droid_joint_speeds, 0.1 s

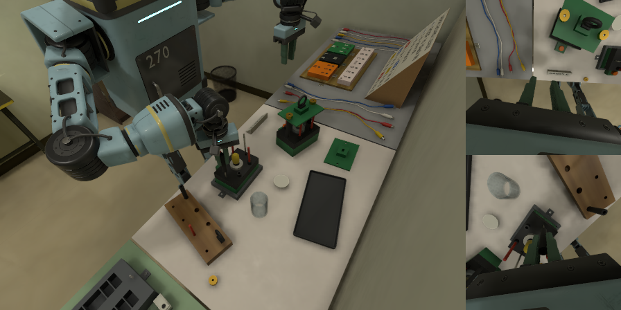R joints 78 38 -83 109 72 -90 109, 405 -158 156, 3 -1 -100, -63 -78 -1, 13. L joints 88 57 -74 118 90 -99 50, 386 269 284, 1 0 -100, -17 -99 0, 29. Torso joints 520. Base. Camera 766 -492 731, -45 48 -75, 80 60 -10

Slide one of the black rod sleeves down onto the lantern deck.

[-0.12, -0.01, -0.06, -0.06, -0.13, 0.11, -0.02, 0.92, 0.00, 0.00, 0.00, 0.01, 0.00, 0.00, 0.01, 0.74, 0.000, 0.000, 0.000, 0.00]
